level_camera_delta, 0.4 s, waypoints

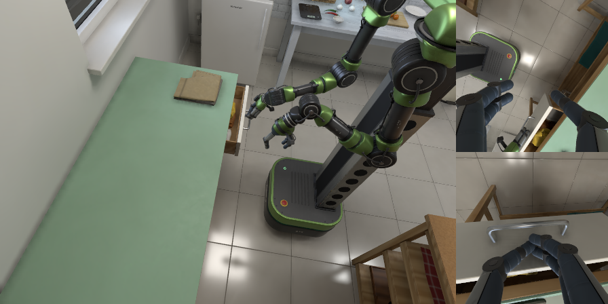R 220 1101 1033, -49 87 -6, -5 -9 -99, 0, tips 0 -4 144, 12 4 147, -12 6 146. L 291 895 679, 0 100 0, -98 0 -20, 60, tips 0 39 146, 12 -38 147, -12 -38 147. Base. Camera 1190, 8 82 57, 100 -9 0

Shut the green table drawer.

R458499506502501505500t500502499i500499499m500498499 L500500500500500500501t500500500i500500500m500500500
